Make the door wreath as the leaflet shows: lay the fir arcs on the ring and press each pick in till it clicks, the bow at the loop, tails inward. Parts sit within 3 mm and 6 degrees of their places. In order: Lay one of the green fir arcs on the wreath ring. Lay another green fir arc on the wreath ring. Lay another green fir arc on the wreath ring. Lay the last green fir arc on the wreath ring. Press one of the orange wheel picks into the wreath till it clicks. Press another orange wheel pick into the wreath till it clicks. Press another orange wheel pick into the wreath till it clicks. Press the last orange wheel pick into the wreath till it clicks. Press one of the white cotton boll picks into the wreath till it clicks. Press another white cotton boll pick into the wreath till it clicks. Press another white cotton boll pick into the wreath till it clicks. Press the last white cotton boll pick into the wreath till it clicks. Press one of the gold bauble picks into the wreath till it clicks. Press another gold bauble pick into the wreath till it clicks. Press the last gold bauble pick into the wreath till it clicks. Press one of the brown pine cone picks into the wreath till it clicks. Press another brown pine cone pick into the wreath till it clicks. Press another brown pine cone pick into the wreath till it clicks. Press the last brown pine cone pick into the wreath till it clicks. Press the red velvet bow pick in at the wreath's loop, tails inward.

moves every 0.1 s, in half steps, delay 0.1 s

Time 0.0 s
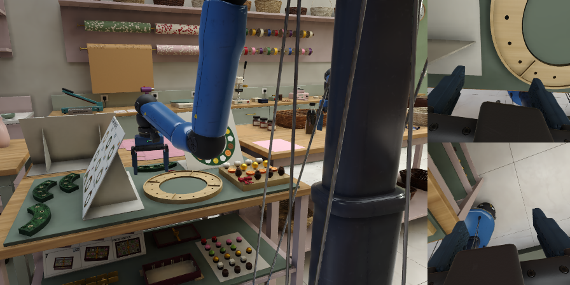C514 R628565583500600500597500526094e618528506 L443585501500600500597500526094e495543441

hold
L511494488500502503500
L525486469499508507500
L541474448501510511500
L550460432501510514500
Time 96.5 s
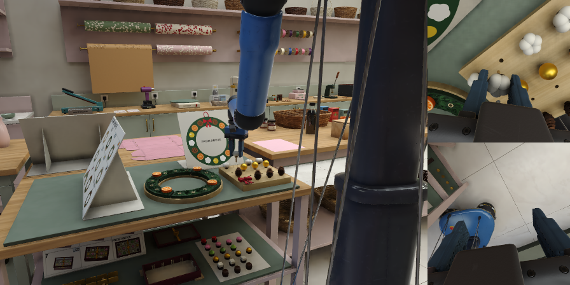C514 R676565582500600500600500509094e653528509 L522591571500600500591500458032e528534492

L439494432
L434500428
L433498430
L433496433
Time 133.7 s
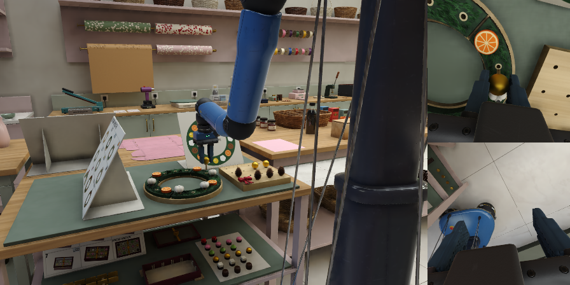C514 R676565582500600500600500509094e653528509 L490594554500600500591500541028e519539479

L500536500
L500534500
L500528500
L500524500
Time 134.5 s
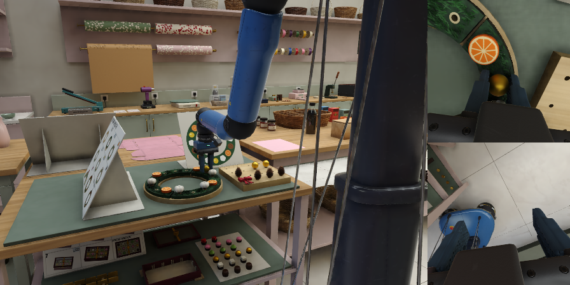C514 R677565582500600500600500509094e653528509 L490602554500600501591500541028e519539479

L501486498
hold
L501490498
L501492498
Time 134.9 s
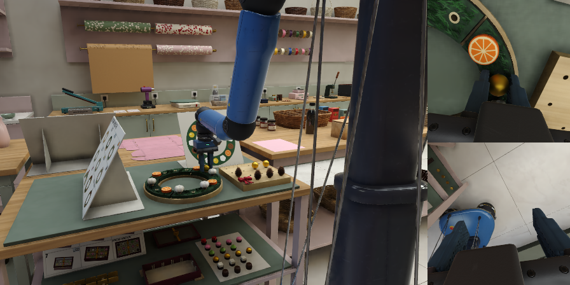C514 R676565583500600500600500509094e653528509 L490602554501600500591499541028e519539479

hold
hold
L500504500
L500508500499500502510
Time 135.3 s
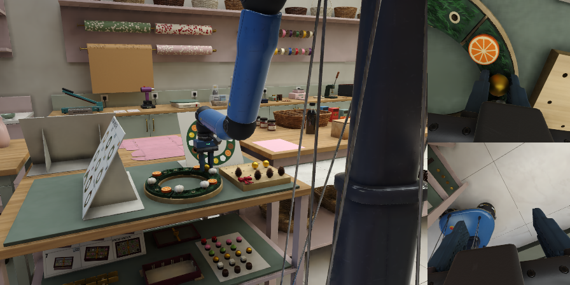C514 R676565582500600500600500509094e653528509 L490601554501600501591499541028e519539479

L500506500499500502508
L501500498
hold
hold
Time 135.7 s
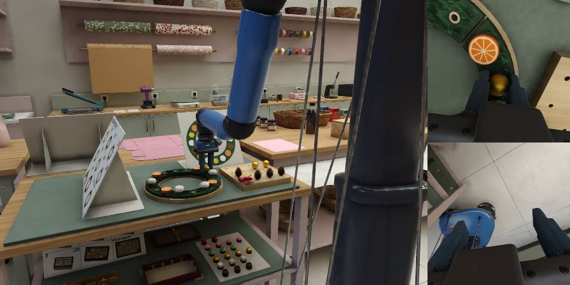C514 R676565582500600500600500509094e653528509 L490602554500600500591500541032e519539480

hold
L500498500
L500488500
L500474500
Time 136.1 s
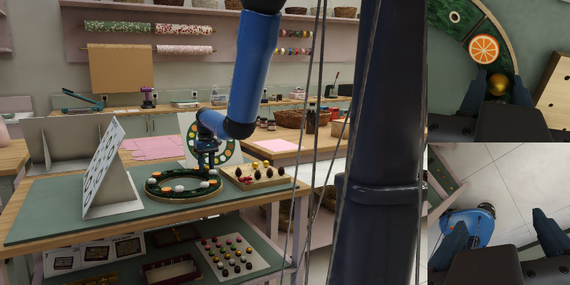C514 R676565582500600500600500509094e653528509 L490602554500600500591500541036e519539479

L501460498
L506456499500502500500
L527464505500512500500
L555474513500524500500
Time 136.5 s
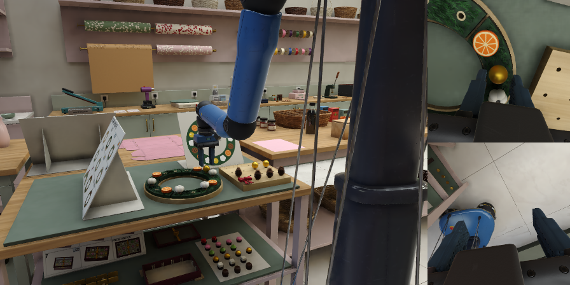C514 R676565582500600500600500509094e653528509 L491594554500600500592500540036e520539479

L578492518500532500500
L592506522500534500500
L597510522500534500500
L597508522500534500500
